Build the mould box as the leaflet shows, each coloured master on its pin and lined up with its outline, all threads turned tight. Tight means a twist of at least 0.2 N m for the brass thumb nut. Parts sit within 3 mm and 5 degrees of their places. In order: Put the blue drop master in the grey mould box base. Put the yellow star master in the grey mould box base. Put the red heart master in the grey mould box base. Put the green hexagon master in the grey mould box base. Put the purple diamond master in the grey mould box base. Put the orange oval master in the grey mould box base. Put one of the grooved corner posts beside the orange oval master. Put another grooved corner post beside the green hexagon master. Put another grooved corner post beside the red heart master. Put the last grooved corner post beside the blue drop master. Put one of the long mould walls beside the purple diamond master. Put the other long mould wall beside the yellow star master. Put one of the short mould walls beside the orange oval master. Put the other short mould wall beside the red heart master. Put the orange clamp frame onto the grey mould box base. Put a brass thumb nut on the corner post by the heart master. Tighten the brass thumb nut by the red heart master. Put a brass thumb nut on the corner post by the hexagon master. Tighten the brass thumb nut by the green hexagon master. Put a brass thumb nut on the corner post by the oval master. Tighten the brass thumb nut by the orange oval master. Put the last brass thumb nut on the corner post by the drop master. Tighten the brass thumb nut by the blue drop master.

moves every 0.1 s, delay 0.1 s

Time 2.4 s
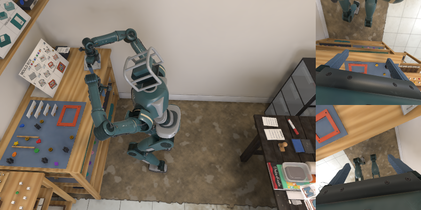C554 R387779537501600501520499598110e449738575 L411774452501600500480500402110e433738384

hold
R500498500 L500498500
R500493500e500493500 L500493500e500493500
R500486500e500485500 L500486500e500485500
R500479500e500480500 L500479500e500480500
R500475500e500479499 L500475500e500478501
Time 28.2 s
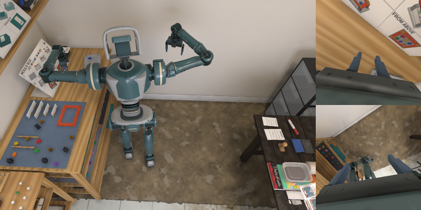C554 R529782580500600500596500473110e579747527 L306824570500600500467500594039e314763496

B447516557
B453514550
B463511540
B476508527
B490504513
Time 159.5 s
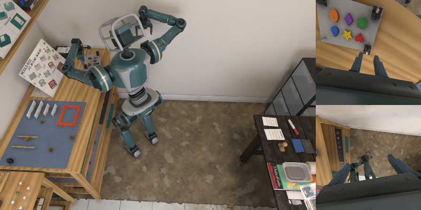C554 R471782637500600500596500529110e542747620 L336828602500600501520501402033e338779527

L480496441500490500500
L479499438500489500500
L478499437499488499500
L478500436499487499500
L478501436499486500500
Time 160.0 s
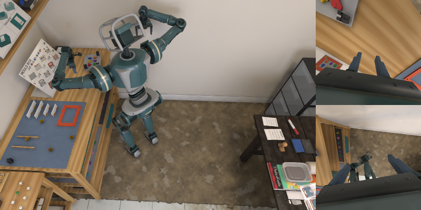C554 R471782637500600500596500529110e542747620 L325825570500600501538501407040e329781496

L478500437500487499500
L478500437500488499500
L479500437499488500500
L479500438499489500500
L482499447500492500500
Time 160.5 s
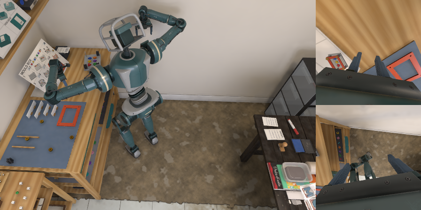C554 R471782637500600500596500529110e542747620 L314825535500600500559500420040e331773462

L486499459500495500500
L491500475499497500500
L496500490
hold
hold
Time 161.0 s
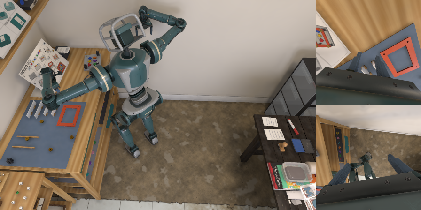C554 R471782637500600500596500529110e542747620 L307824516500600500567500425040e337764448

hold
B497503499
B492508496
B485513493
B480518491
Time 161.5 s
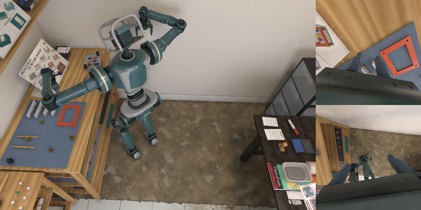C554 R472782634500600500596500529110e542747617 L307824514500600500566500425040e337765446

B475523489
B471528486
L500501499 B467531485
B464533484
B463535483
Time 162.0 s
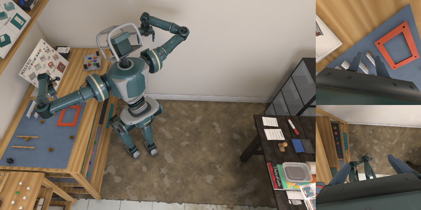C554 R476782611500600500597500524110e545747593 L306824500500600500562500422040e332765432

B462536482
B462536482
B463535483
B465533483
B468530485
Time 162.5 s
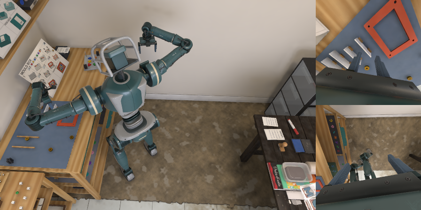C554 R480782580500600500599500517110e548747558 L303824481500600500557500418040e325765412

B471527487
B475523489
B480519490
B486514493
B492508496
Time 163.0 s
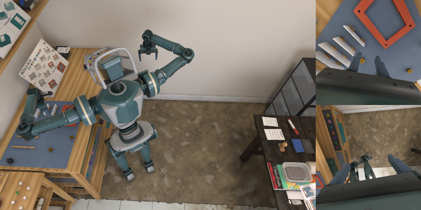C554 R482782560500600500599500513110e549747533 L300824469500600500553500415040e318765398

hold
hold
hold
hold
hold
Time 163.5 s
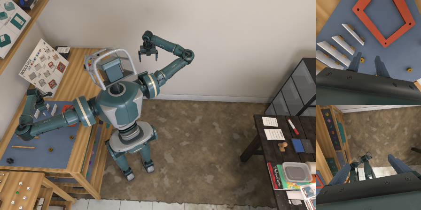C554 R482782559500600500599500512110e549747529 L300824469500600500553500415040e317765396

hold
L499500499
L495500490500497500500
L489500478500493500500
L481500465500487500500
L475500454500482500500
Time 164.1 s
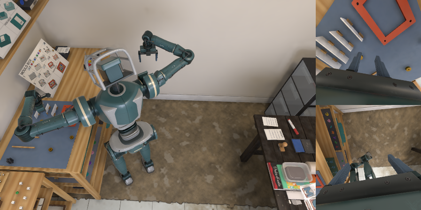C554 R482782558500600500599500512110e549747529 L298825464500600500557500418040e319762392

L472500447500478500500
L471500445500475500500
L470500445500473500500
L470501445500471501500
L471501445500471501500e511490488
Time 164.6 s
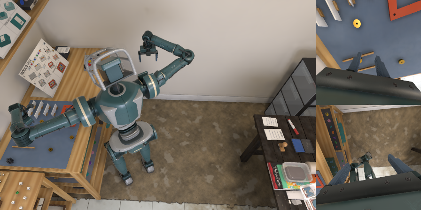C554 R482782558500600500599500512110e549747529 L283825436500600500586500449040e327749380

L472500444500471500500
L471500445500471500500
L471501445499473500500
L472502447499476500500
L473504450500478500500
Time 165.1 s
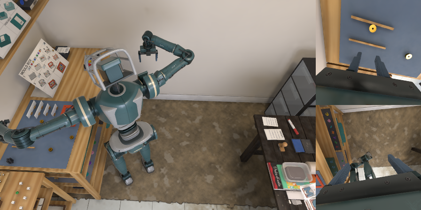C554 R482782558500600500599500512110e549747529 L266825405500600500600500503040e330745376

L478508459500483501500
L485512470499489501500
L492513484499494500500
L497512495
L499510500
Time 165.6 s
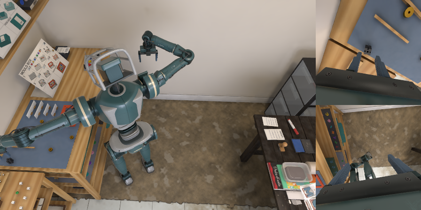C554 R482782558500600500599500512110e549747529 L256830385501600500595499531040e327751380

L500506500
L500503500
L500501500
hold
hold
hold
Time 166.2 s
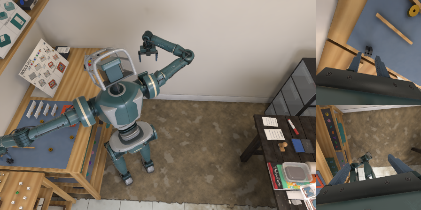C554 R482782558500600500599500512110e549747529 L256833385500600500595500531040e326752381

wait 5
L500514500
L500526500500499501500
L499524501
L499515500
L500507500
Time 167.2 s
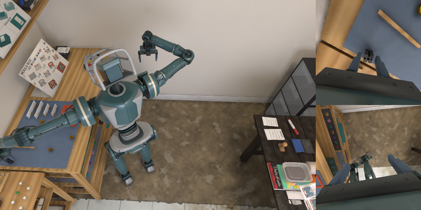C554 R482782558500600500599500512110e549747529 L256842385500600500595500532040e324755383

hold
hold
hold
L500500500500500500460
hold
hold
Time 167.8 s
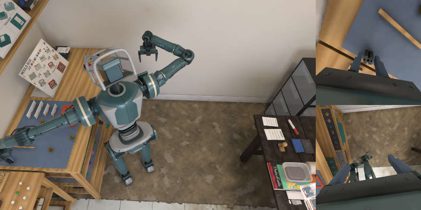C554 R482782558500600500599500512110e549747529 L256843385500600500595500532031e324756383

hold
hold
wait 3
L500488500
L500474502
L504460511500501500500
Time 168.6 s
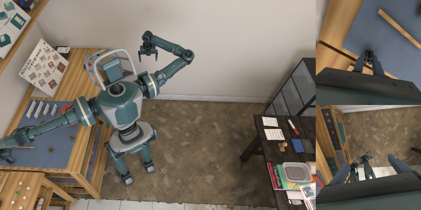C554 R482782558500600500599500512110e549747529 L256841385500600500595500532023e324755383

L507453523500503499500e512482487
L512461539500504499500e511488489
L516475553501504500500
L519488561501504500500
L520496563500504499500
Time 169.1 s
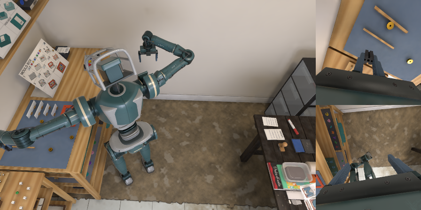C554 R482782558500600500599500512110e549747529 L261821402499600500597501526023e329747377

L520500564500505499500
L520501564500505500500
L520500564501505500500
L520500564501505499500
L520499564500505499500
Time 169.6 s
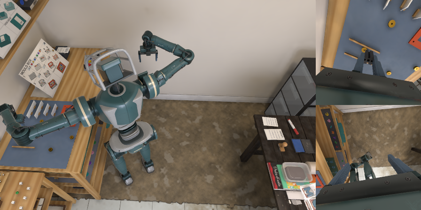C554 R482782558500600500599500512110e549747529 L272820437500600500598501517023e323754384

L520499563500504500500
L520500562500504500500
L519500559500504500500e489525542
L515500547e492515537
L511499533501502500500
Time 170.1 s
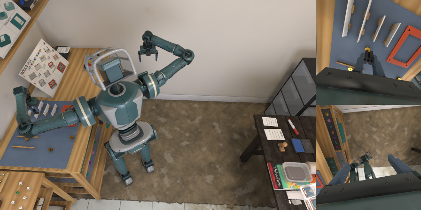C554 R482782558500600500599500512110e549747529 L283819471500600499600500509023e315770404

L506500517501501500500
hold
hold
hold
B501499500
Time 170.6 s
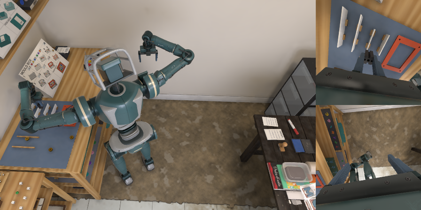C554 R482782558500600500599500512110e549747529 L285819480500600500600500508023e314772412

B507496498
B518489494
B531482490
B541475487
L500500502 B547472485
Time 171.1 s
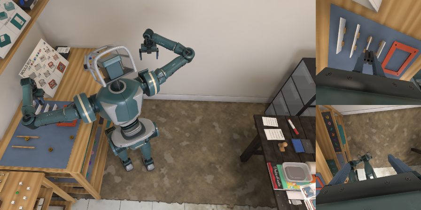C554 R484782566500600501599500511110e550747536 L286819491500600501600500506023e314772422

B548471484
B546472485
B540475487
B531481490
B519489493
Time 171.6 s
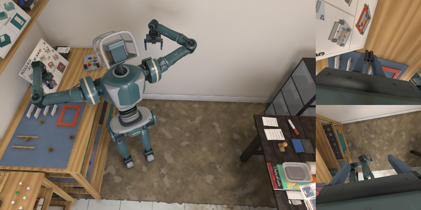C554 R492782594500600500600500505110e557747560 L290819530500600500600500500023e314772459

B508496497
B508496497
B519491494
B533484490
B544479487
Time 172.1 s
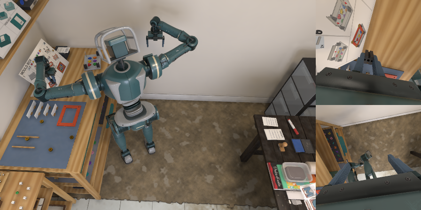C554 R495781601500600501600500503110e559747567 L292819542500600501600500498023e314772472

B551476485
B552475485
B549476485
B542479487
B533484490
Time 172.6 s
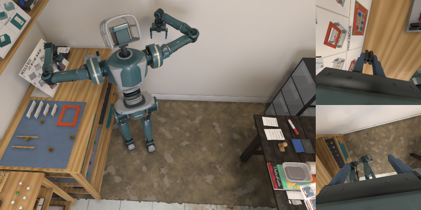C554 R502782629500600500600500497110e564747590 L296819581500600500600500493023e314772509

B520490494
B507497498
hold
hold
hold
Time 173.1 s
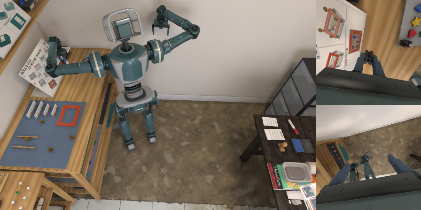C554 R506782639500600500600500495110e566747599 L298819595500600500600500491023e315772523

hold
hold
hold
hold
L507499511500499500500
L515498523500497500500
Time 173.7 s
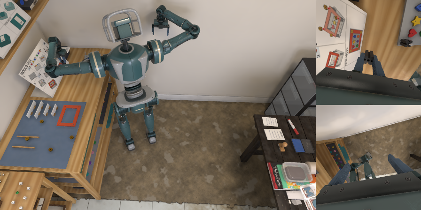C554 R506782639500600500600500495110e566747599 L298819595500600500600500491023e315772522

L524498537500495500500
L531497548500493500500
L534497554500491500500
L535497555500490500500
L536498555500490500500
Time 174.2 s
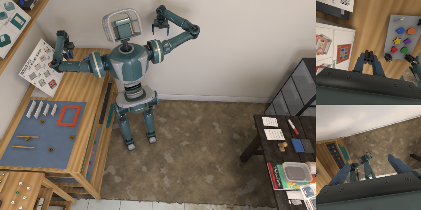C554 R506782639500600500600500495110e566747599 L312818616501600500600499502023e319777543

L535499553501491500500
L530503545501493500500
L522508534501495501500
L512512520
L504514508
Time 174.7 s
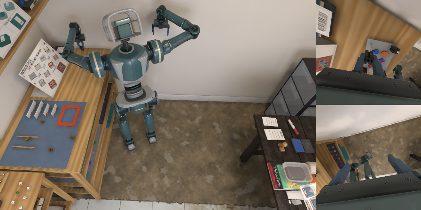C554 R506782639500600500600500495110e566747599 L329819642501600500598499517023e332777569

L500512501
L500507500500500499500
L500503500
hold
hold
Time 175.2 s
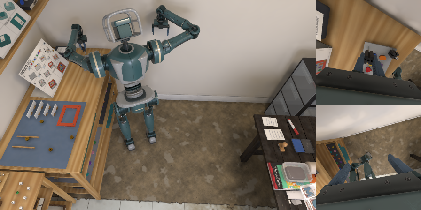C554 R506782639500600500600500495110e566747599 L330824645501600500598499518023e333779570

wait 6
L500501500
L501503499500500501500
L501504499
L500505500
L500506500
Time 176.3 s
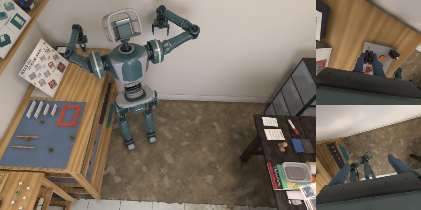C554 R506782639500600500600500495110e566747599 L330825644500600500598499518023e333779570

L501506500
L500505500
L500505500
L500506500
L500506500
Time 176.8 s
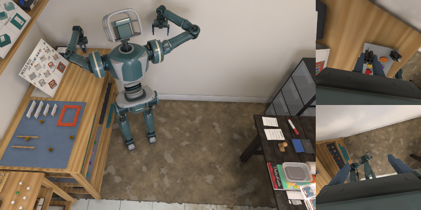C554 R506782639500600500600500495110e566747599 L330829644501600500598499518023e334781570

L500506500
L500506500
L500505500
L500505500
L500506500
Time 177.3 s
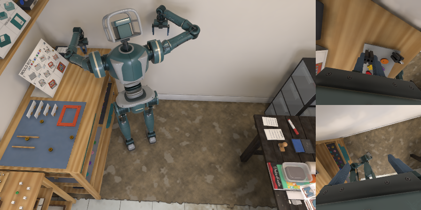C554 R506782639500600500600500495110e566747599 L330832644501600500598499518023e334782570

L500506500
L500505500
L500505500
L500505500
L500505500
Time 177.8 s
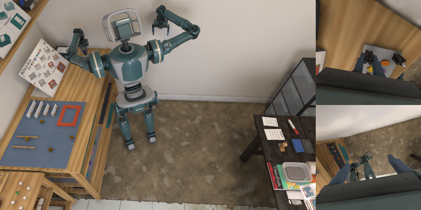C554 R506782639500600500600500495110e566747599 L330835644501600500598499518023e334783570

L500506500
L500506500
L500506500
L500505500
L500505500
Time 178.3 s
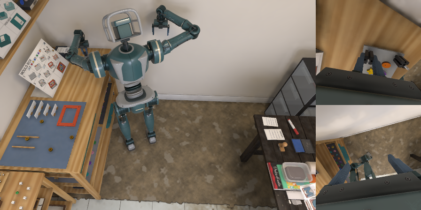C554 R506782639500600500600500495110e566747599 L330838645501600500598499518023e335784570

L500505500
L500505500
L500506500
L500505500
hold
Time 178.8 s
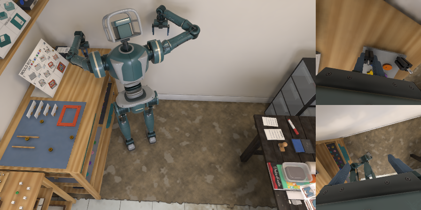C554 R506782639500600500600500495110e566747599 L330841645501600500598499518023e336785570

hold
L500501500500500500510
L500501500500500500509
hold
hold
L500493500
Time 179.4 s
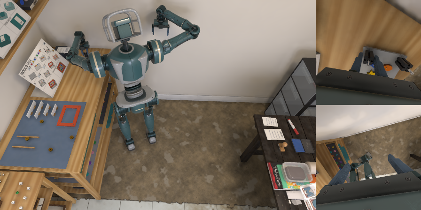C554 R506782639500600500600500495110e566747599 L330841645500600500598499518032e336786570

L500481500
L499472499
L498469496
L494473485499500500488
L488481468499501500500
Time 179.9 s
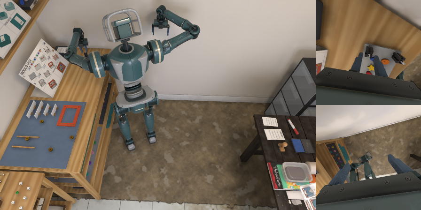C554 R506782639500600500600500495110e566747599 L330831644500600501598500518032e333782569

L481490452500502500500
L477496443
L477499439500502499500
L477500438500503499500
L476500438499503499500
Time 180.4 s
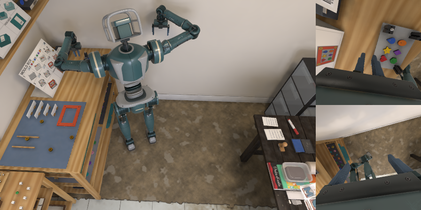C554 R506782639500600500600500495110e566747599 L320825618500600501599500515020e320780543

L475501438499503499500
L476501438500502500500
L476500438500502500500
L476500438499503500500
L476500439499503500500
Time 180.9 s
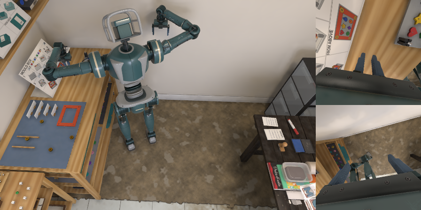C554 R506782639500600500600500495110e566747599 L307825583500600501599500510020e315767509

L476499439500503500500
L476499438500503500500
L476499438500503500500
L476500438500503500500e521472473
L476500438499503500500
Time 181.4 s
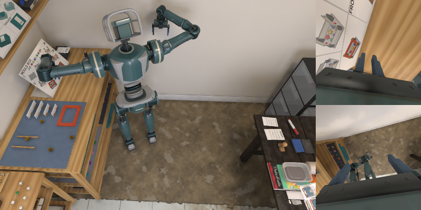C554 R506782639500600500600500495110e566747599 L294825549500600500600500504020e325743486

L476500438499503500500
L476499438499503500500
L477499438500503500500
L477501439500503500500
L477502439499503500500e506507489
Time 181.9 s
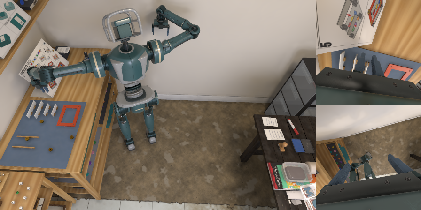C554 R506782639500600500600500495110e566747599 L281825515500600500600500499020e334735476

L480505445
L484509456499502500500
L489512471
L495514487
L498512496
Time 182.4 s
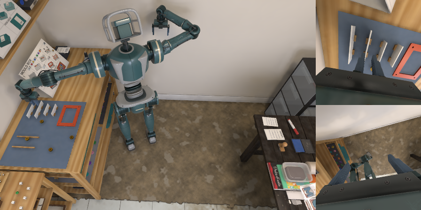C554 R506782639500600500600500495110e566747599 L271829489500600500600500496020e336739472

L499509500500500500500
L500505500
hold
L500500500
hold
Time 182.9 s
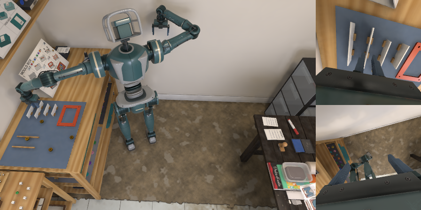C554 R506782639500600500600500495110e566747599 L271833488500600500600500496020e334741473

hold
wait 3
L499508503
L498517505
L498520504
L499517501
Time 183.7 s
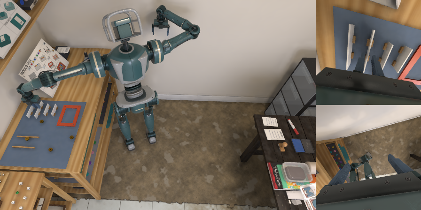C554 R506782639500600500600500495110e566747599 L270838489501600500600499495020e333743475

L500513501
L500508500
L500504500
hold
hold
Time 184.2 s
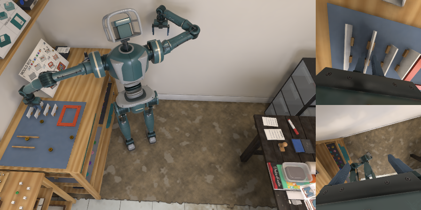C554 R506782639500600500600500495110e566747599 L270843489500600500600500496020e330746476

hold
L500500499500500501480
hold
L500500500
hold
hold
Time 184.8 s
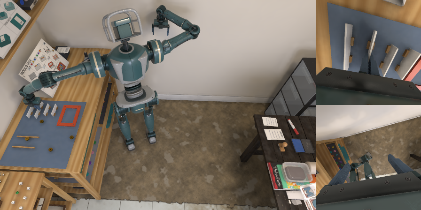C554 R506782639500600500600500495110e566747599 L270843489499600500600501496003e331746476

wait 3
L500488500
L500474501
L503461503500503499500e514485489
L507454509500508499500
L516461525500515500500
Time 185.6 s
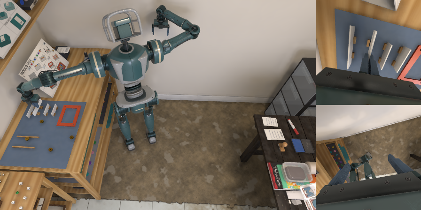C554 R506782639500600500600500495110e566747599 L271833490500600500600500493003e334741474

L526473541500521500500
L532486551500525499500
L534495554501528499500
L535500556501531499500e497501502
L536500556501532500500e492506506
